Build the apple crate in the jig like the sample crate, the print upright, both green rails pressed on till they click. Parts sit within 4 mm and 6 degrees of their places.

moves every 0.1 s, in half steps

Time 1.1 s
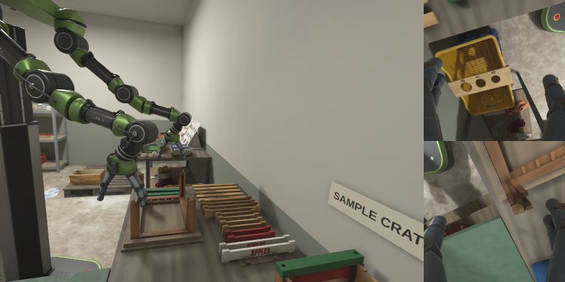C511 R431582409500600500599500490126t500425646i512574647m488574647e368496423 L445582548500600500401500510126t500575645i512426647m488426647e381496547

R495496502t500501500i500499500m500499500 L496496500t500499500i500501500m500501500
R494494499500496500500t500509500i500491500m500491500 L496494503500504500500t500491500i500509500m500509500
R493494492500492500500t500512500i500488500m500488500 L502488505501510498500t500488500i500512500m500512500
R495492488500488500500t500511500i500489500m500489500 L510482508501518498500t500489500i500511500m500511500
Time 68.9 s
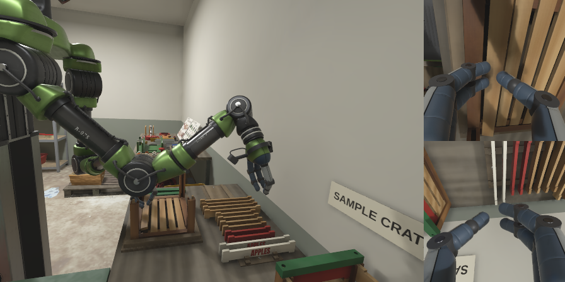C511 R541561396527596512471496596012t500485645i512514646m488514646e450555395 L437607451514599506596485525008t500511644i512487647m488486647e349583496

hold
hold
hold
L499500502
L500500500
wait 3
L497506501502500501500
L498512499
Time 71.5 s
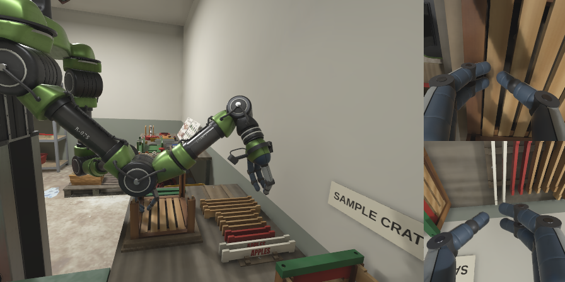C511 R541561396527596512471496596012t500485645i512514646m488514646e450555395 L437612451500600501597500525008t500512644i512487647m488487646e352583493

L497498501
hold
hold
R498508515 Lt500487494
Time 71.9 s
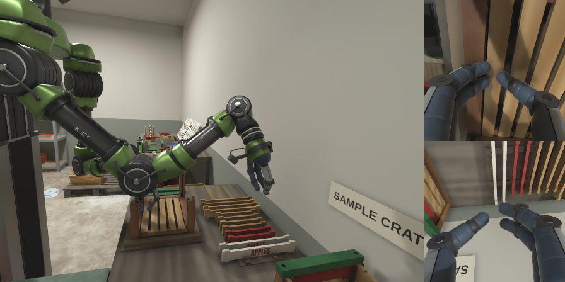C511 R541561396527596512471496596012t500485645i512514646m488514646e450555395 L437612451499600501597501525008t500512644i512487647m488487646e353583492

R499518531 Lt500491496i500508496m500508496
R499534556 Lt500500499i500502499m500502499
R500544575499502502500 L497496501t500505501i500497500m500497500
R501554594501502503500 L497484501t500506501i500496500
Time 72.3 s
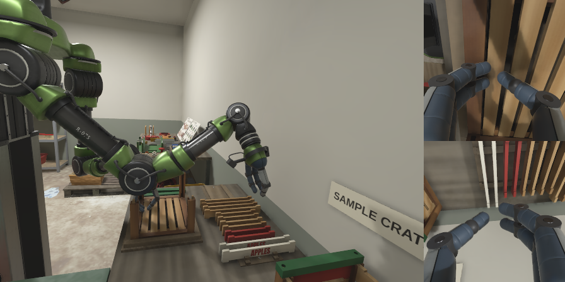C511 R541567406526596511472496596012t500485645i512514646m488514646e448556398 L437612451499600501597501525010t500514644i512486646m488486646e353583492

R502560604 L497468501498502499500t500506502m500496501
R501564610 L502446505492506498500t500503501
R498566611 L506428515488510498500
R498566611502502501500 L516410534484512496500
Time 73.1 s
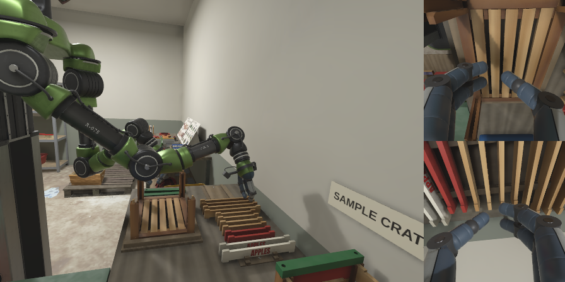C511 R541591444524596511473495596012t500485645i512514646m488514646e446552415 L444584463504599484599498514017t500518646i512483646m488483647e358583490

R493568608 L536394579480516491500
R492568598 L535396581480516491500
R492564585 L532394582481516489500
R494556556 L528394582479516488500
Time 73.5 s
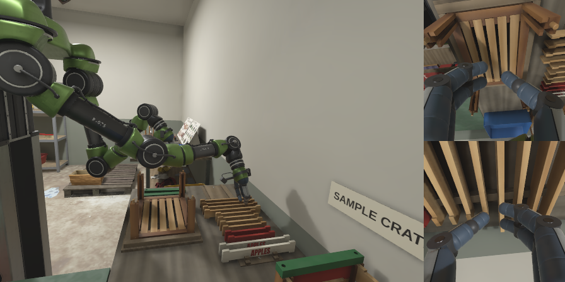C511 R540603461524596511473495596012t500485645i512514646m488514646e448545424 L450566477508595471600493505017t500518646i512483646m488483647e372582490

R494546531502502501500 L521392582480518487500
R496528511 L512392582482520483500
R496512503 L504390580484520480500
L495390579487520474500
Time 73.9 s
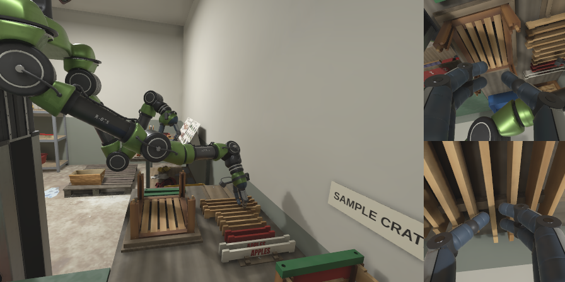C511 R539608464524596512474495596012t500485645i512514646m488514646e450540427 L452547491514591460598483495017t500518646i512483646m488483647e388577500

L487388577488520473500
L479388575490520472500
L474388572490518472500
L469390572491518475500
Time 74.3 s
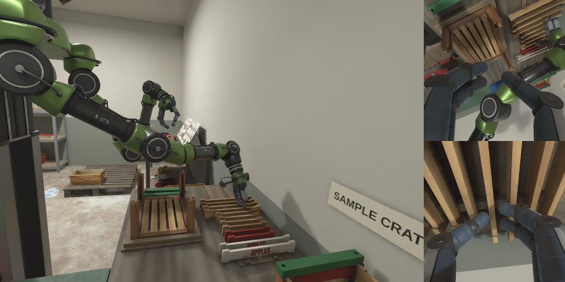C511 R539608464524596512474495596012t500485645i512514646m488514646e450540427 L449528505524585453593465485017t500518646i512483646m488483647e397569516

L469390569493518476500
L469394565494516478500
L471404557495514481500
R497498496 L477422546495512484500
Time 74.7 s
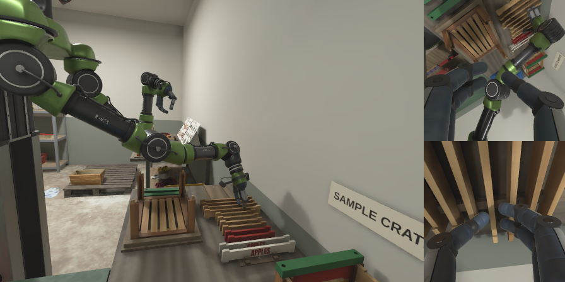C511 R539608464524596512474495596012t500485645i512514646m488514646e450540427 L444510516530579447586453479017t500518646i512483646m488483647e400559535

L482442533495510488500
L488464518498506492500
hold
hold
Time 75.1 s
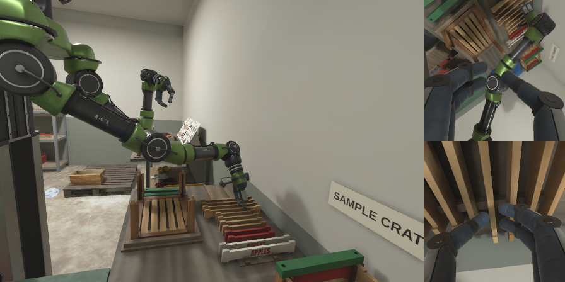C511 R539608464524596512474495596012t500485645i512514646m488514646e450540427 L442504520532577445583449476017t500518646i512483646m488483647e399554542

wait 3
R497496496
L498498495
hold
hold
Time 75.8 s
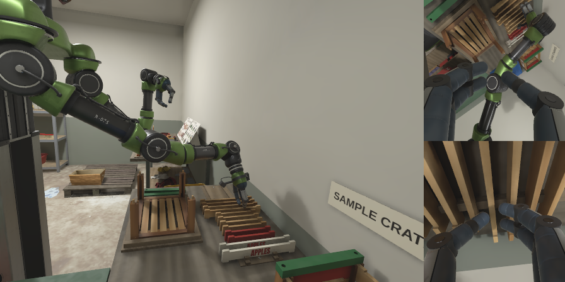C511 R539608464524596512474495596012t500485645i512514646m488514646e450540427 L443504520532577445583449476017t500518646i512483646m488483647e399554542

hold
R497498496
hold
R498506495
R499522493
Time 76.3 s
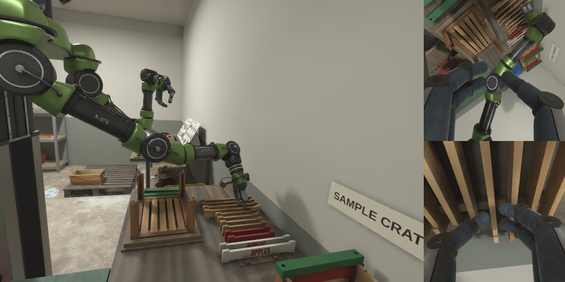C511 R539608463524596512474495596012t500485645i512514646m488514646e450540427 L443504520532577445583449476017t500518646i512483646m488483647e399554542

R499530493
R498526495
R497516496
hold
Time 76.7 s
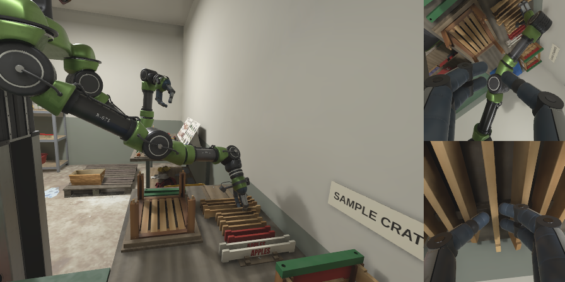C511 R540613463524596512474495596012t500485645i512514646m488514646e451538427 L443504520532577445583449476017t500518646i512483646m488483647e399554542

hold
hold
R497502496498500499500i500501501
hold
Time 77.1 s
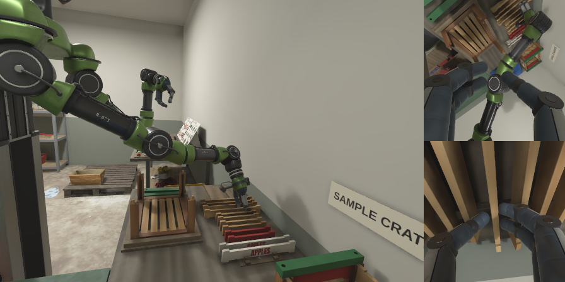C511 R540613463524596512473495596012t500485645i512514646m488514646e451538427 L443504519532577445583449476017t500518646i512483646m488483647e399554542

Ri500502501
hold
Rt500504500i500496500m500496500
hold
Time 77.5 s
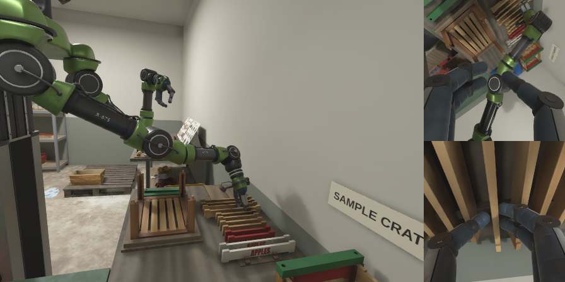C511 R540613463524596512473495596009t500486645i512512646m488513646e451537427 L442504519532577445583449476017t500518646i512483646m488483647e399554542

Rt500504500i500496500m500496500
Rt500499500i500501500m500496500
Rt500501500i500501500m500501500
Rt500512495i500492497m500492497
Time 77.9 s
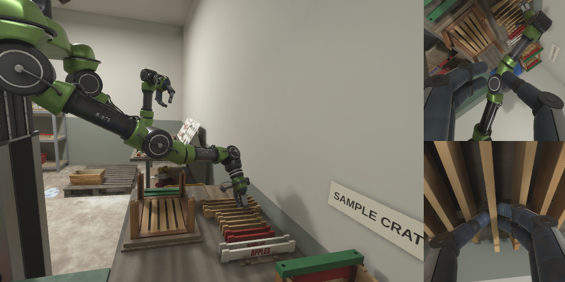C511 R540613463524596512473495596007t500487646i512511646m488511647e451537427 L442504520532577445583449476017t500518646i512483646m488483647e399554542

Rt500523488i500483493m500484492
Rt500529482i500477488m500477488
R496492495
R496478495t500526484
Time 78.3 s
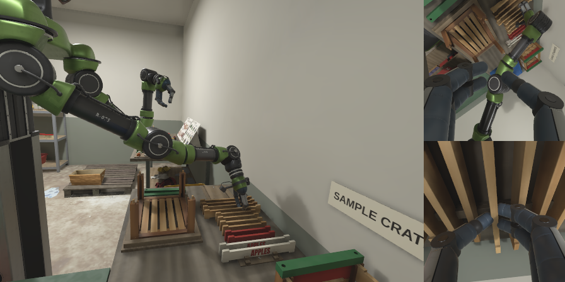C511 R540613463524596512473495596002t500490644i512510646m488510646e451538427 L443504520532577445583449476017t500518646i512483646m488483647e399554542

R497466496499496497500i500477488
R496458498500492496500t500521489i500481491m500481491
R487456499499484493500t500518491i500483493m500484493
R474450506498476492500
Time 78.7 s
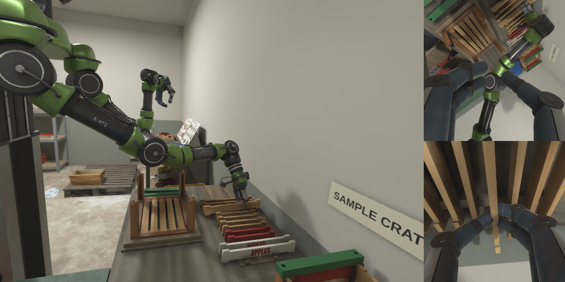C511 R540607463525596512469496595003t500490644i512510646m488510646e448544425 L443504520532577445583449476017t500518646i512483646m488483647e399554542

R455446512498468492500
R437446520494462494500t500521489i500481491m500481491 L499500497
R418452524492458498500t500523487i500479489m500479490
R412456527489454503500t500526485i500476488m500477488
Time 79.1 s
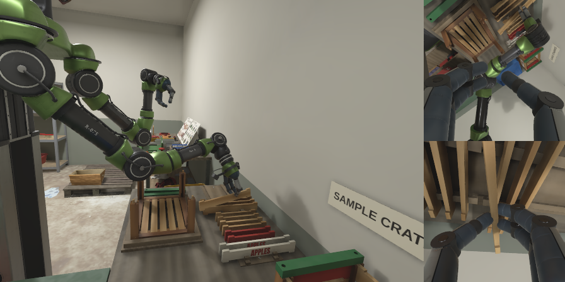C511 R528597467525596515447501585003t500490644i512510646m488510646e437556422 L443504520532577445583449476017t500518646i512483646m488483647e399554542

R407458524489454508500 L497498496
R408460522488454509500
R408460518490454510500
R409460512490454510500
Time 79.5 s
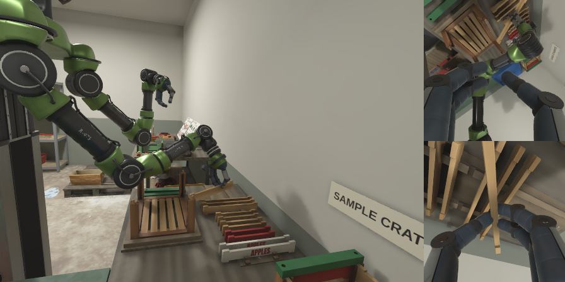C511 R512590471516598514425503567002t500490644i512510646m488510646e428563421 L443504519532577445583449476017t500518646i512483646m488483647e399554542

R411458508494454511500
R414460503497454510500
R418462496500452509500
R422464489502452508500
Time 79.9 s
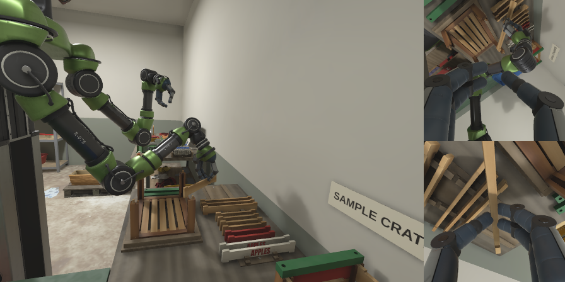C511 R497583471507599515410500543002t500490644i512510646m488510646e422568418 L443504519532577445583449476017t500518646i512483646m488483647e399554542

R426464484505452507500
R430466482507452508500
R433468481507452508500
R435470480507454508500
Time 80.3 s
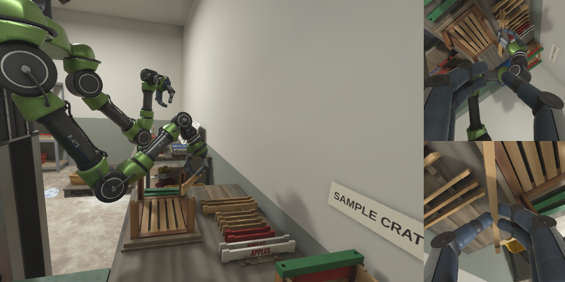C511 R485578469498598520401494515002t500490644i512510646m488510646e417572414 L443504519532577445583449476017t500518646i512483646m488483647e399554542

R440476481506454506500t500520489i500480490m500481490
R447480484504456505500t500517492i500483492m500483492
R457488487503458504500
R468494492503462504500m500484492
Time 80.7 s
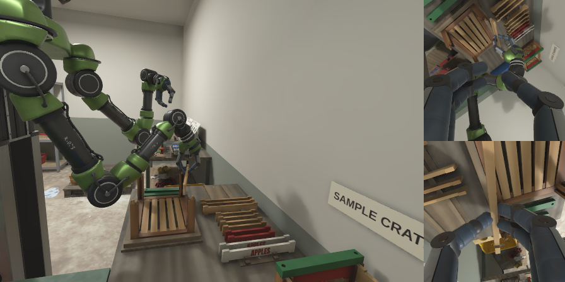C511 R476575466490597520401492489003t500490644i512510646m488510646e414574410 L443504519532577445583449476017t500518646i512483646m488483647e399554542

R481500494504468502500
R490500497502474501500
R496500498502482501500
hold
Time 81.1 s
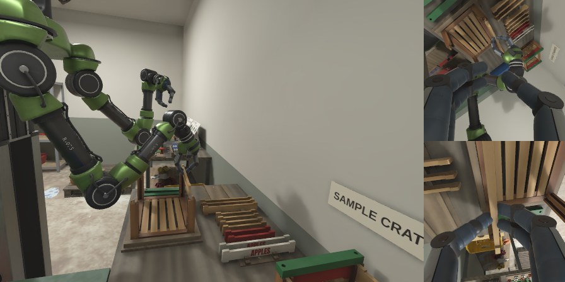C511 R474575466486597519404491474003t500490644i512510646m488510646e414574408 L443504519532577445583449476017t500518646i512483646m488483647e399554542

hold
hold
R501500498498500499500
R503500499497498501500
R503504499496498500500
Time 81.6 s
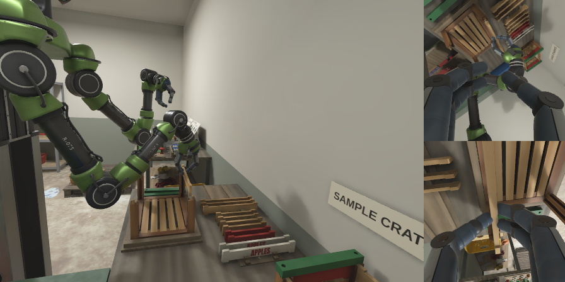C511 R474575466486597519404491474003t500490644i512510646m488510646e414574409 L443504519532577445583449476017t500518646i512483646m488483647e399554542

R501510498
R499516497496500498500
R498518499496500498500
R497514501496500498500
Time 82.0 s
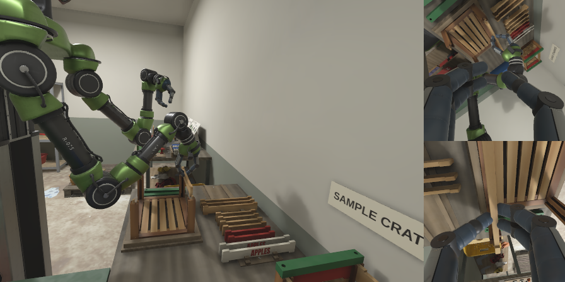C511 R475578466486598516404491473003t500490644i512510646m488510646e413575408 L443504519532577445583449476017t500518646i512483646m488483647e399554542

R498508504
R497506501502500501500
R499504497504500500500
R498506495506500501500i500482491
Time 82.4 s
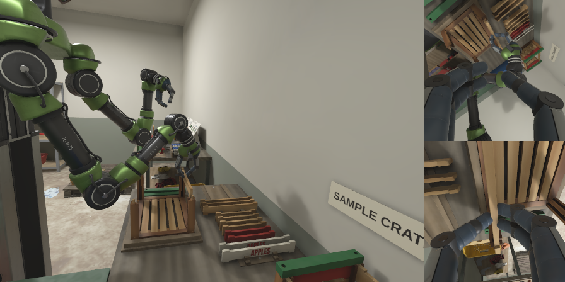C511 R475579467486598516404491473003t500490644i512510646m488510646e413575408 L443504519532577445583449476017t500518646i512483646m488483647e399554542

R498504495508500502500
hold
R499500497
hold
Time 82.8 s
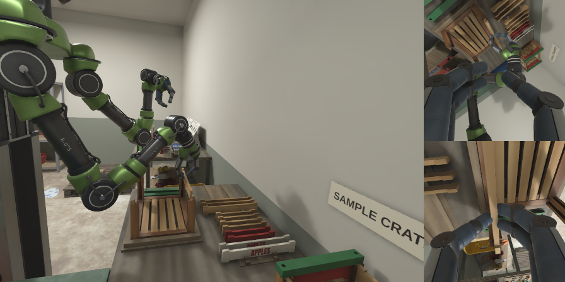C511 R475580466485597520404491473003t500490644i512510646m488510646e412575407 L443504519532577445583449476017t500518646i512483646m488483647e399554542

hold
hold
R499510497
R499526497501500498500
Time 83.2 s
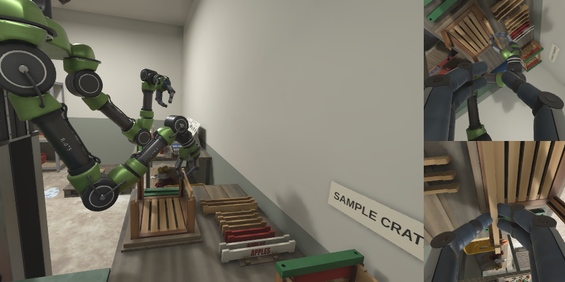C511 R475580467485597520404491473003t500490644i512510646m488510646e412575407 L443504519532577445583449476017t500518646i512483646m488483647e399554542

R497552496
R496574498
R499592497
R499596497
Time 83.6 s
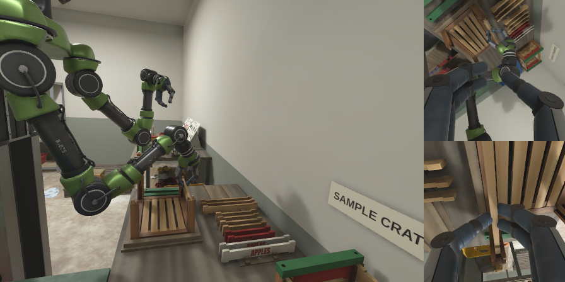C511 R475592467485597520404491473003t500490644i512510646m488510646e407578403 L443504519532577445583449476017t500518646i512483646m488483647e399554542

R499586497
R499572497
R499548497
R497532496
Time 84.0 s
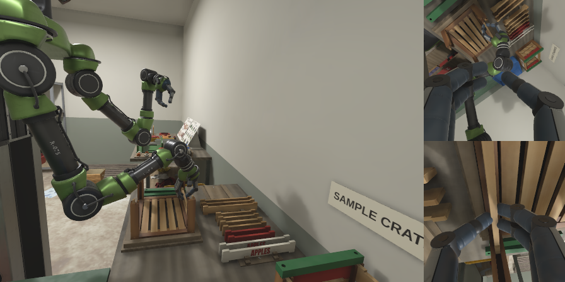C511 R475605466485597520404491473003t500490644i512510646m488510646e403579399 L443504519532577445583449476017t500518646i512483646m488483647e399554542

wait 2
Rt500518491i500481490m500482491
Rt500517492m500483492
Ri500482491m500484492
Rt500513494i500486493m500488494
Rt500504498i500495498m500496498
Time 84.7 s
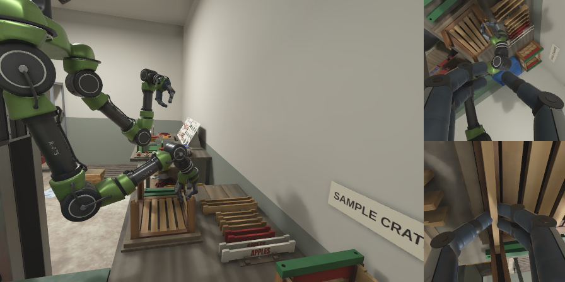C511 R475607466486597520404491473004t500489644i512510646m488510646e403580399 L443504519532577445583449476017t500518646i512483646m488483647e399554542

Rt500499500i500501500m500501500
Rt500498500i500502500m500502500
Rt500497500i500503500m500503500
Rt500496500i500504500m500504500
hold
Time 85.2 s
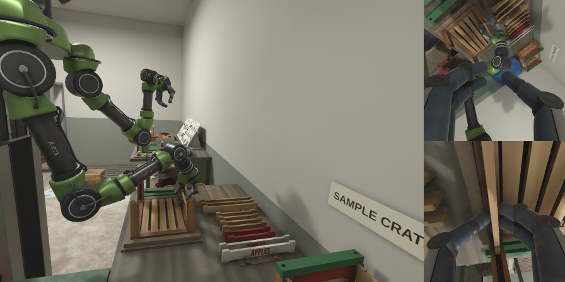C511 R475607466485597520404491473012t500485645i512514646m488514646e403580399 L443504519532577445583449476017t500518646i512483646m488483647e399554542

Ri500503500m500503500
Rt500498500i500502500
Ri500502500m500502500
R498496499t500498501
R498486499500502500500m500501501
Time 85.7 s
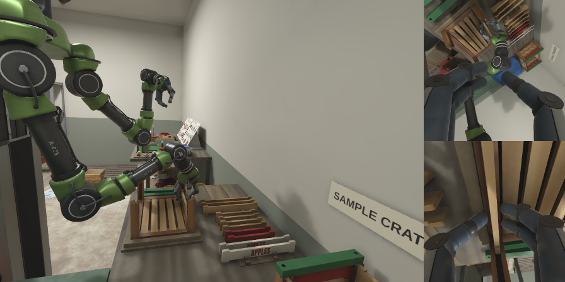C511 R475607466485597520404491473017t500482645i512517646m488517646e403580399 L443504519532577445583449476017t500518646i512483646m488483647e399554542

R498476499500504500500
R501474498497512501500
R501480498495520502500
R506486501492526502500
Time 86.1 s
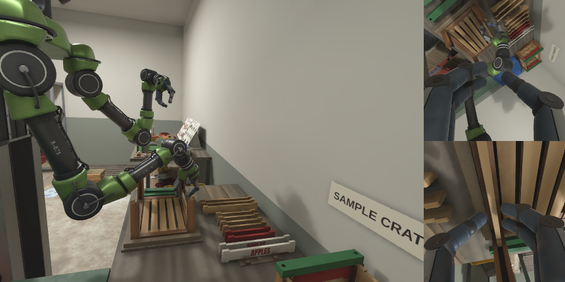C511 R475603466486597519402490481018t500481646i512517646m488517647e404579400 L443504519532577445583449476017t500518646i512483646m488483647e399554542

R511488501490530501500
R519488503490532501500
R522488505490534501500
R528490507490536501500
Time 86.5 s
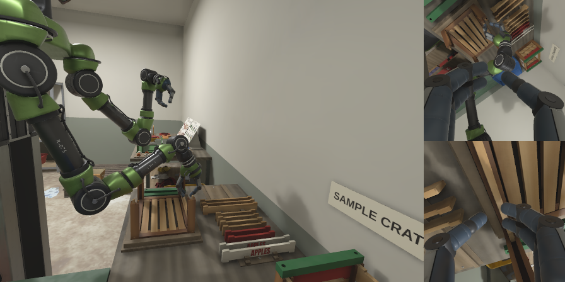C511 R479601467489598516401489500018t500481646i512517646m488517647e407578404 L443504519532577445583449476017t500518646i512483646m488483647e399554542

R535492508488538500500
R541496509488540500500
R545498509489542499500
R548500508489544499500
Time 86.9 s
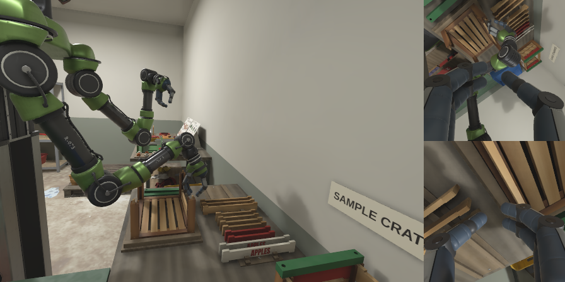C511 R485601469491599512403489522018t500481646i512517646m488517647e413574411 L443504519532577445583449476017t500518646i512483646m488483647e399554542

R552502506488546498500
R553502504489546499500
R556504501492546498500
R561506497494546499500
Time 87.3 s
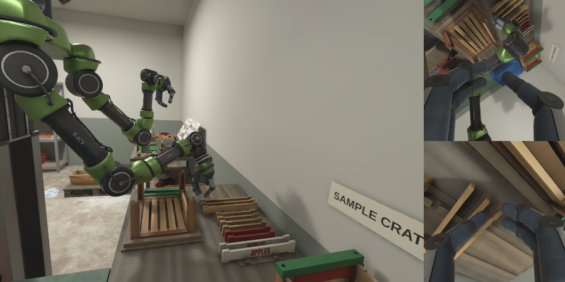C511 R496602470495600508415492551018t500481646i512517646m488517647e421568418 L443504520532577445583449476017t500518646i512483646m488483647e399554542

R564508492496546500500
R566508488497546501500
R565508486499546502500
R563508485499548502500
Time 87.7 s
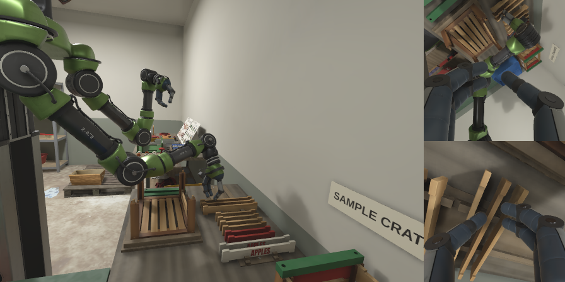C511 R507604469496600507432492573018t500481646i512517646m488517647e430561423 L443504519532577445583449476017t500518646i512483646m488483647e399554542

R562508484500548500500
R556508485498546499500
R551510487498546499500
R538510489497544501500
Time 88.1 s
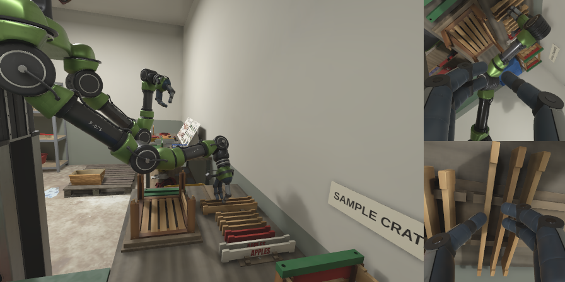C511 R517606467498600507455493589018t500481646i512517646m488517647e440551426 L443504519532577445583449476017t500518646i512483646m488483647e399554542

R527508492497540501500
R513506493497532501500
R503504495498524499500
R497502496500514500500
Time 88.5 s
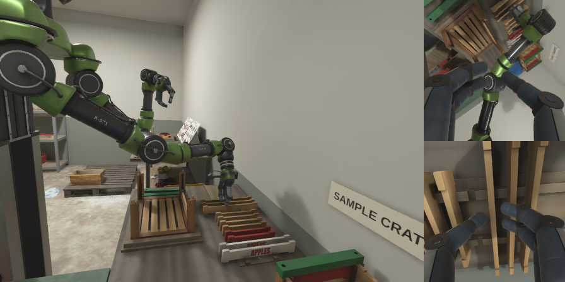C511 R520607466498600505472494596018t500481646i512517646m488517647e446543429 L443504520532577445583449476017t500518646i512483646m488483647e399554542

hold
hold
hold
R498514495t500503500i500498500m500498500
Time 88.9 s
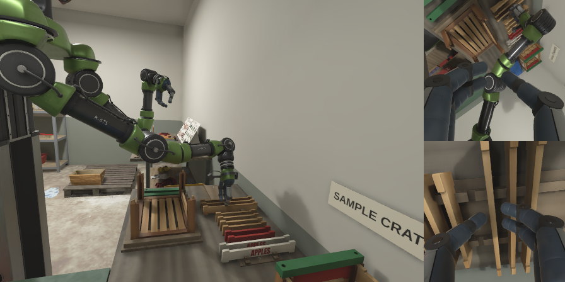C511 R520607466498600506475494597018t500481646i512517646m488517647e446542429 L443504519532577445583449476017t500518646i512483646m488483647e399554542

R499528493498500499500t500507498i500496499m500495498
R499532493t500502500i500498500m500498500
R498522495t500507497i500495498m500494498
R497512496t500498501i500500501m500501501
